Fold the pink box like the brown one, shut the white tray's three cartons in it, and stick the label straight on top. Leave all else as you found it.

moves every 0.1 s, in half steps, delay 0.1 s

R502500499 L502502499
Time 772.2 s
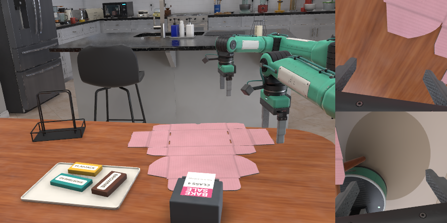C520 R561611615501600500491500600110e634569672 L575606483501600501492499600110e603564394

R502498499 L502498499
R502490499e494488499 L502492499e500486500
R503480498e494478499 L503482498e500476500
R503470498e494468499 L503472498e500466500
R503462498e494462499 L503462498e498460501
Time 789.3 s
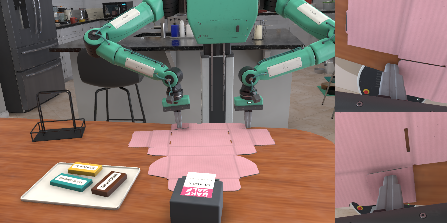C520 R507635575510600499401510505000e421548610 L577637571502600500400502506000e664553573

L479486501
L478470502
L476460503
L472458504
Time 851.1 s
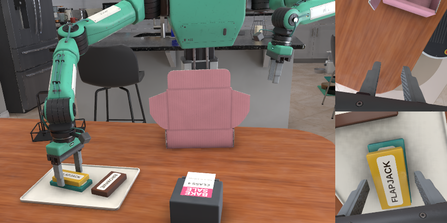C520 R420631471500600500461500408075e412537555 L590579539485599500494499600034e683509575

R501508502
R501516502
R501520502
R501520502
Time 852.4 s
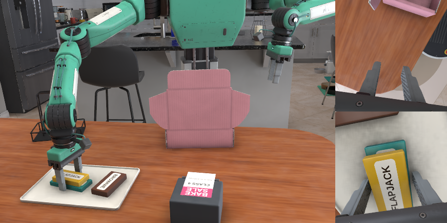C520 R420635471500600500461500408068e414540555 L590579539485599500494499600034e683509575

hold
R501500502500500500497
hold
R499500503500500500497
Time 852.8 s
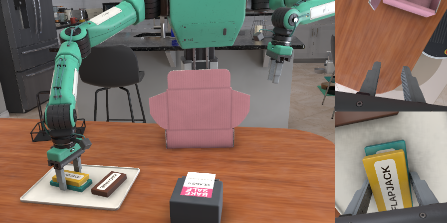C520 R420635471500600500461500408062e414540555 L590579539485599500494499600034e683509575

hold
R501500502500500500497
hold
R501500502500500500497
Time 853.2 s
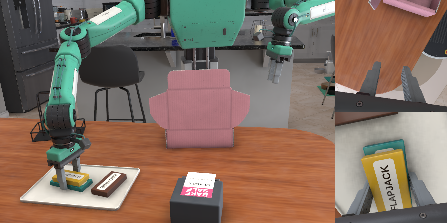C520 R420635471500600500461500408056e414540555 L590579539485599500494499600034e683509575

hold
hold
R499490503
R501472502
R501450502498502501500
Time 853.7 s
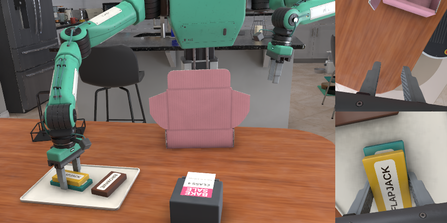C520 R420635471500600501461501408054e414540555 L590579538485599500494499600034e683509575

R504430502498506501500e475456506
R503432505500516500500
R507452507500528500500
R508476509500536500500
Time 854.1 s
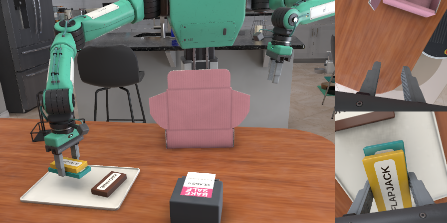C520 R420622471500600500456500410054e409533557 L590579539485599500494499600034e683509575

R508486509500538500500
R508492509500538500500
R508494509499538498500
R508494509499538498500
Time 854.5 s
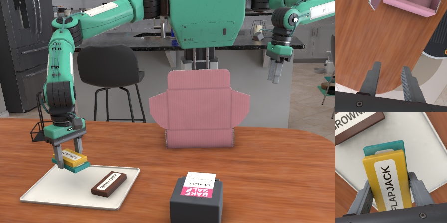C520 R422619472500600500434500425054e407531559 L590579538485599500494499600034e683509575

R509494511500538500500e497490499
R511494510500538500500e500488496
R510494508500538500500
R508494509500538500500
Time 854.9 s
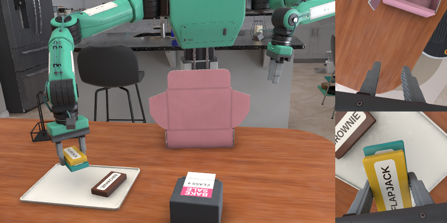C520 R424618474500600500416500446054e405530560 L590579539485599500494499600034e682509575

R506494510500538500500
R508494509500538500500
R511494510500536500500
R508494509500536500500
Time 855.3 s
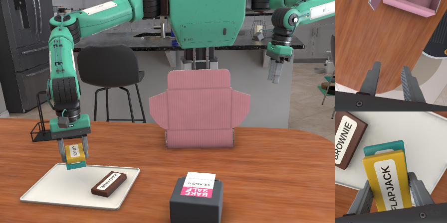C520 R425616476500600500403500475054e404529561 L590579539485599500494499600034e682509575

R508494509500538500500
R508494509500538500500
R509494511500538500500
R508494509500538500500e497488502
